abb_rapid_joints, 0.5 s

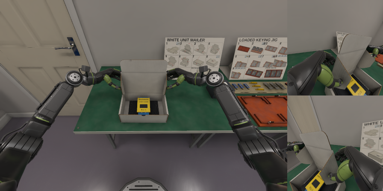R joints 38 33 -22 87 87 -56 12, 575 -119 183, -7 81 -58, 95 24 21, 51, tips 14 13 124, 21 78 125, 4 79 126, -13 79 121, -28 82 109. L joints 43 36 -32 84 94 -51 10, 580 115 178, -9 -80 -59, -95 26 -20, 56, tips 15 -8 124, 21 -78 125, 4 -79 125, -12 -80 121, -27 -81 109. Torso joints 446. Base. Head 0 47. Camera 106 0 584, 68 0 -73, 0 -100 0
T_ROB_R: MoveAbsJ [38.1,32.5,-22.5,86.7,87.4,-56.1,12.1], vmax, fine, tool0;
T_ROB_R: g_MoveTo 50.5;
T_ROB_R: Set_thumb [14.2,13.0,124.5];
T_ROB_R: Set_index [20.6,78.1,125.3];
T_ROB_R: Set_middle [3.9,79.0,125.5];
T_ROB_R: Set_ring [-12.5,79.2,121.5];
T_ROB_R: Set_little [-27.7,81.6,109.0];
T_ROB_L: MoveAbsJ [42.6,36.4,-31.7,84.3,93.9,-51.1,10.3], vmax, fine, tool0;
T_ROB_L: g_MoveTo 55.8;
T_ROB_L: Set_thumb [14.8,-7.9,124.3];
T_ROB_L: Set_index [20.8,-78.4,125.4];
T_ROB_L: Set_middle [3.9,-79.0,125.0];
T_ROB_L: Set_ring [-12.5,-79.6,121.4];
T_ROB_L: Set_little [-27.3,-81.1,109.3];
Set_torso [445.7];
Set_base [0.0,0.0,0.0];
Set_head [-0.1,46.9];

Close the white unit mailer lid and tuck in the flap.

T_ROB_R: MoveAbsJ [29.5,32.0,-17.2,90.7,94.1,-52.9,-5.4], vmax, fine, tool0;
T_ROB_R: g_MoveTo 37.5;
T_ROB_R: Set_thumb [15.7,24.2,123.3];
T_ROB_R: Set_index [20.6,72.6,124.8];
T_ROB_R: Set_middle [3.8,76.6,125.4];
T_ROB_R: Set_ring [-12.5,74.2,121.5];
T_ROB_R: Set_little [-27.8,76.0,108.9];
T_ROB_L: MoveAbsJ [33.9,36.0,-25.9,88.2,100.4,-48.5,-7.3], vmax, fine, tool0;
T_ROB_L: g_MoveTo 44.4;
T_ROB_L: Set_thumb [15.1,-16.6,124.2];
T_ROB_L: Set_index [20.8,-75.5,125.4];
T_ROB_L: Set_middle [3.9,-75.9,124.9];
T_ROB_L: Set_ring [-12.5,-76.6,121.4];
T_ROB_L: Set_little [-27.3,-78.1,109.3];
Set_base [-0.1,0.1,0.0];
